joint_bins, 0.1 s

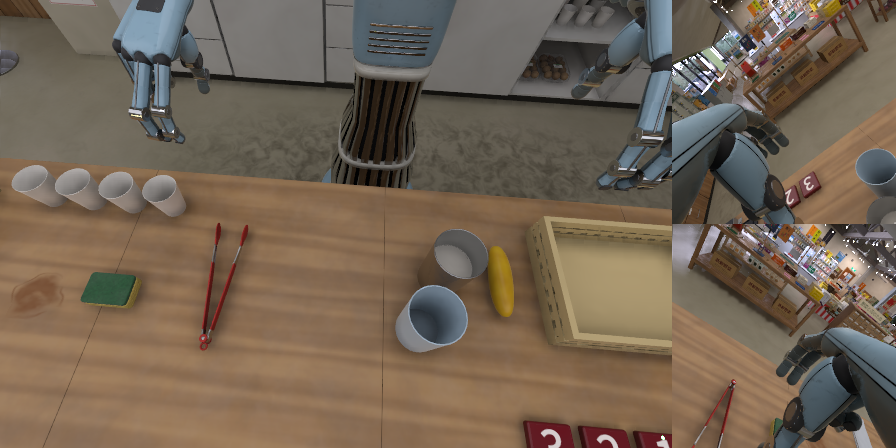R joints 46 91 -16 114 71 -75 48, 530 -344 352, 1 2 -100, 99 -15 1, 87, tips 16 38 127, 26 141 127, 6 141 127, -10 63 71, -21 61 63. L joints 84 59 -33 97 60 -96 45, 605 172 438, 0 0 -100, -100 0 0, 108, tips 16 -23 126, 25 -155 127, 6 -155 127, -11 -156 122, -28 -156 103. Torso joints 436. Camera 886 -100 700, -46 -2 -89, -8 100 2

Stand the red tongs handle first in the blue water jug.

135 117 118 126 111 118 143 188 128 128 128 128 128 128 128 128 128 128 128 128 128 128 128 126 131 130 128 129 129 125 255 128 128 128 128 128 128 128 128 128 128 128 128 128 128 128 128
